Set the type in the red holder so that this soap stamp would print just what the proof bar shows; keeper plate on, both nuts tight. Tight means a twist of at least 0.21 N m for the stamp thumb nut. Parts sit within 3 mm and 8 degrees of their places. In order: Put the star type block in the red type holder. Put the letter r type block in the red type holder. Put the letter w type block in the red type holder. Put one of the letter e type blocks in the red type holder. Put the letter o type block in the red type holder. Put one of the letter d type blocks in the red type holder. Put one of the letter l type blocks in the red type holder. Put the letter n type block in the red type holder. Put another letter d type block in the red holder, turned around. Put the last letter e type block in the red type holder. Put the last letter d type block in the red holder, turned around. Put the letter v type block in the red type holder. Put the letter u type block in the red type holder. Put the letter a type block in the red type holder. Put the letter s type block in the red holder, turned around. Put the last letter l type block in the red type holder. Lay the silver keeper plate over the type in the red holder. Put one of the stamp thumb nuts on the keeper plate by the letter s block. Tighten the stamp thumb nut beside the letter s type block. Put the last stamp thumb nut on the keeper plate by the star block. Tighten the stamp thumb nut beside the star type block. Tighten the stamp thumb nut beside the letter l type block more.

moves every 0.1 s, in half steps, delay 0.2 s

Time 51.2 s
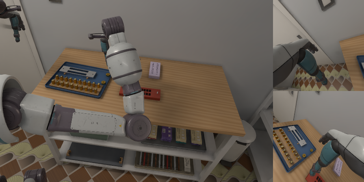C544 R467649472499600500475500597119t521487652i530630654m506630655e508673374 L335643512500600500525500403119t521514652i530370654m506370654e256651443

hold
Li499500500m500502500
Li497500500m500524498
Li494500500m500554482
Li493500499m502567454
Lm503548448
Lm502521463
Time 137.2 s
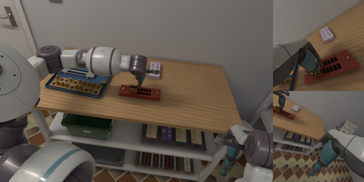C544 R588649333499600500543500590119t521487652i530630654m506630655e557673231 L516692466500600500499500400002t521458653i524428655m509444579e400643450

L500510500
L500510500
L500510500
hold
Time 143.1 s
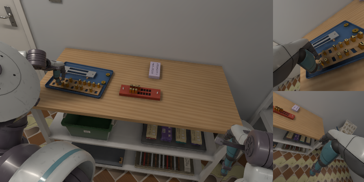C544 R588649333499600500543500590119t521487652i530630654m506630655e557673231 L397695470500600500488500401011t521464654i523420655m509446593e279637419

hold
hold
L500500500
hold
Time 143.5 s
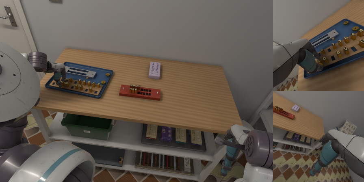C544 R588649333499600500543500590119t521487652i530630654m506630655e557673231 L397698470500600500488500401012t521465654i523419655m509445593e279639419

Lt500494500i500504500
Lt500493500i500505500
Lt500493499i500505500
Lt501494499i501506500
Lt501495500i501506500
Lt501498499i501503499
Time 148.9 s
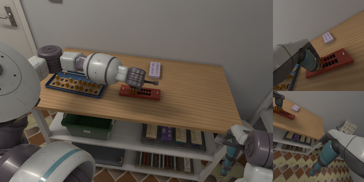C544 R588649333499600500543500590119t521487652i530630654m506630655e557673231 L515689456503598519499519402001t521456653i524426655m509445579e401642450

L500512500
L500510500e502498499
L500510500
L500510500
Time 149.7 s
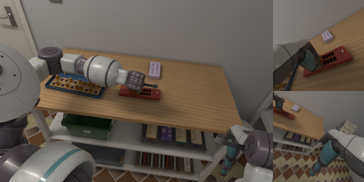C544 R588649333499600500543500590119t521487652i530630654m506630655e557673231 L515694456503598519499519402001t521456653i524426655m509444578e401644450

hold
hold
hold
Lt502492498i501509498
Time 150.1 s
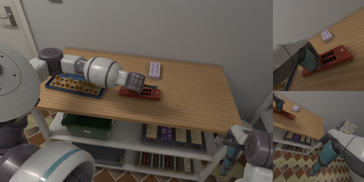C544 R588649333499600500543500590119t521487652i530630654m506630655e557673231 L515695456503598519499519402001t521456653i524426655m509444578e401646450

Lt500501500i500501500
Li500499500
Lt500501500
hold
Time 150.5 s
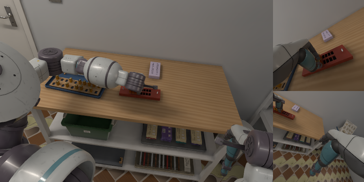C544 R588649333499600500543500590119t521487652i530630654m506630655e557673231 L515695456503598519499519402003t521457653i524425655m509444578e401646450

Lt500501500i500499500
Lt500502500
Li500499500
Li500499499
hold
L500498500
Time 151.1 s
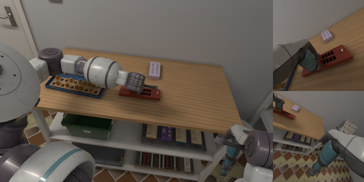C544 R588649333499600500543500590119t521487652i530630654m506630655e557673231 L515695456503598519499519402006t521460653i524423655m509444578e401646450

L500490500
L500480500
L500472500
L497466499500502500500e497476503
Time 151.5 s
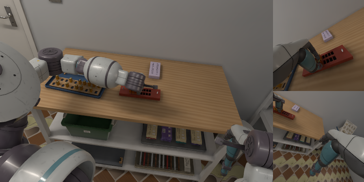C544 R588649333499600500543500590119t521487652i530630654m506630655e557673231 L515694456503598519499519402006t521460653i524422654m509444578e401645450

L494460500500508500500t500501500i499501501m500501506
L478460504498520501500t500502500m500501507
L449474505496536501500
L423482510496550501500m500503506e361484528
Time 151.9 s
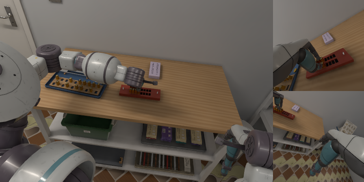C544 R588649333499600500543500590119t521487652i530630654m506630655e557673231 L514687456504598519495519402006t521460653i523422655m509445581e400641450

L408490511496562501500m500502505e334484522
L406494510496568499500m500501505e321490510
L412498508494570500500e325498498
L416498508494570502500m500499502e334500486
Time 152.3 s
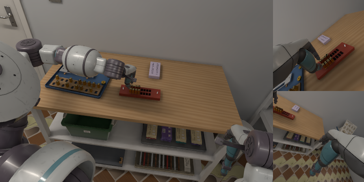C544 R588649333499600500543500590119t521487652i530630654m506630655e557673231 L499684458508599515460517410006t521462653i523423655m509447589e376638455

L421500511494572502500m500499502e350492479
L423500510494572502500e365488473
L425502510494570502500m499499502e386482472
L431500509496568501500e408474473
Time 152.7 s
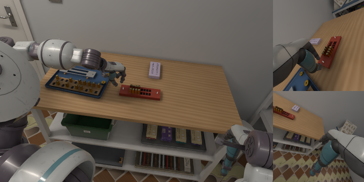C544 R588649333499600500543500590119t521487652i530630654m506630655e557673231 L483684459511599508421513440007t521462653i523423655m509446592e344636454

L436498510496566501500e433480477
L440496511497562503500e449496482
L440500511497560503500e463512485
L441500508499562503500e480518490
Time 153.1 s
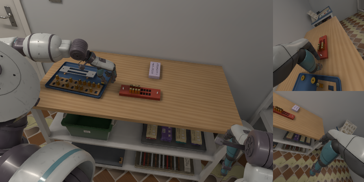C544 R588649333499600500543500590119t521487652i530630654m506630655e557673231 L469684461510599501402510482007t521462653i523423655m508445593e325632449

L439500507499566503500e487520494
L436500506499570504500e497520499
L433500509499570504500e507518502
L431500509500570506500e512514504
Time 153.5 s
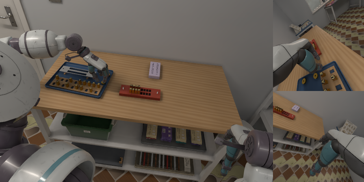C544 R588649333499600500543500590119t521487652i530630654m506630655e557673231 L457684462508600498404508526007t521462653i523423655m508445593e319635446

L429502508500570506500e517508507
L428502506502572506500e522506509
L426500507502572506500e520500508
L424500508502572506500e520496508
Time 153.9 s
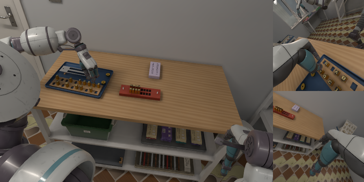C544 R588649333499600500543500590119t521487652i530630654m506630655e557673231 L442684464505600497427506568007t521462653i523423655m508445593e320638446

L420502507502572506500e513484506
L415504507504570505500e503478503
L412506508504566505500
L413508507504562505500
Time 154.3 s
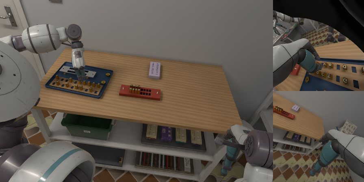C544 R588649333499600500543500590119t521487652i530630654m506630655e557673231 L426684465502600498469503595007t521462653i523423655m508445593e322637447

L422514506503548503500
L434520506501534504500
L455524505501518504500e482502491
L477524502e492500496
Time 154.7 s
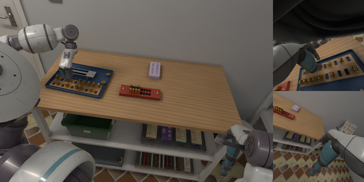C544 R588649333499600500543500590119t521487652i530630654m506630655e557673231 L410686467502600500507500600007t521462653i523423655m508445593e318636446

L492516501
hold
hold
L500500500
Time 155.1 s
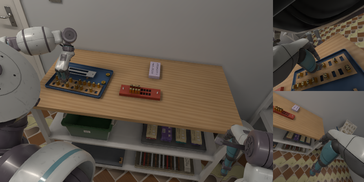C544 R588649333499600500543500590119t521487652i530630654m506630655e557673231 L405690467500600500512500599007t521462653i523423655m508445593e315637445

L500502500i500499499
L499510503t501504500i500496499
L498518505
L498528505t500503500
L499532503
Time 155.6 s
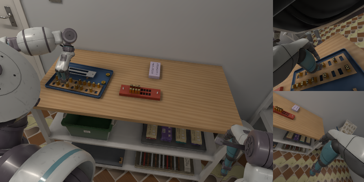C544 R588649333499600500543500590119t521487652i530630654m506630655e557673231 L405691468500600500512500599010t521463653i524421654m508445593e315637445

L499530503
L500524500
L500514500
hold
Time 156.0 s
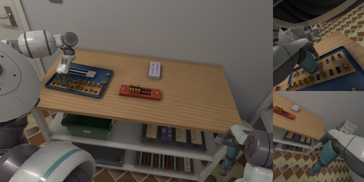C544 R588649333499600500543500590119t521487652i530630654m506630655e557673231 L405697468500600500512500599012t521465653i523419654m508445593e315640444

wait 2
Lt500499500
Lt500495500i500502500
hold
Lt500496500i500503500
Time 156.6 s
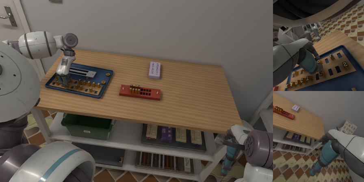C544 R588649333499600500543500590119t521487652i530630654m506630655e557673231 L405698468500600500512500599012t521465653i523419654m508445593e315640444

Lt500496500
Li500503500
Lt500497500
Lt500496500i500503500
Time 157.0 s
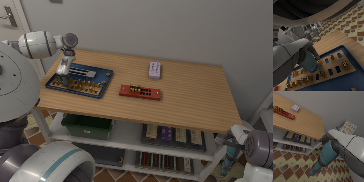C544 R588649333499600500543500590119t521487652i530630654m506630655e557673231 L405698468500600500512500599006t521460653i524422654m508445593e315640444

Lt500501500i500503500
Lt500498500i500501500
Lt501492497i501507498m501500497
L500496500t502484495i502512496m501501496
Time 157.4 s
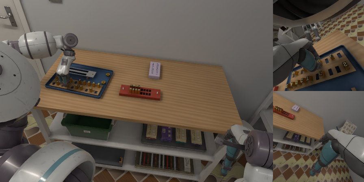C544 R588649333499600500543500590119t521487652i530630654m506630655e557673231 L405698468500600500512500599003t521458653i524424655m508445593e315640444

L500490500t502483494i503515495
L500482500t501484495i502516495m500500496
L499476498m500500496
L499470498m500500496e501482502
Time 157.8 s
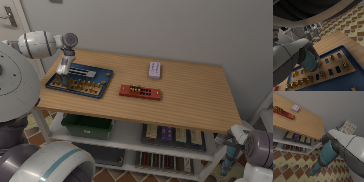C544 R588649333499600500543500590119t521487652i530630654m506630655e557673231 L405697468500600500512500599000t522456652i524425654m509446590e315640444

L500464500i503515495m500500496
L504456501500492500500
L513450500498484501500m500500496
L536456500498468501500
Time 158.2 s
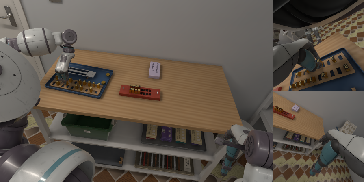C544 R588649333499600500543500590119t521487652i530630654m506630655e557673231 L405691468500600500512500599000t521456653i524425654m509446585e315637444

L563466499500454500500t502485495m500500496e518488509
L589480498500440500500e520488510
L599488499499430498500
L599498499499426498500m500499499
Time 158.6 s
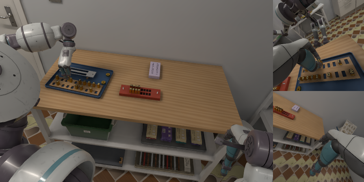C544 R588649333499600500543500590119t521487652i530630654m506630655e557673231 L411683468499600500491500600000t521456653i525425655m509446581e317635445

L595498498501424497500
L590500498501424497500e497496499
L586500497501424496500e495490498
L584500498501424496500e495488498
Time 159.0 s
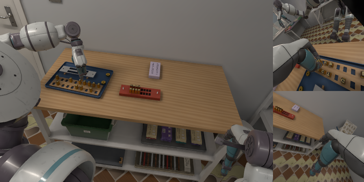C544 R588649333499600500543500590119t521487652i530630654m506630655e557673231 L431681468498600500444499583000t521456653i525425655m509445579e321635447

L582500497501422496500e497486499
L582500497501422496500e505480502
L580500497503424497500
L578500498503428497500
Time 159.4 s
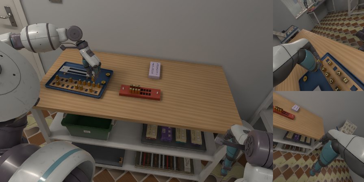C544 R588649333499600500543500590119t521487652i530630654m506630655e557673231 L449681467498600499410498543000t521456653i525425655m509445578e321632447

L575498497503430497500
L573502496503430497500
L573500497503430497500t503485495e557498518
L578500498504430499500e576508522
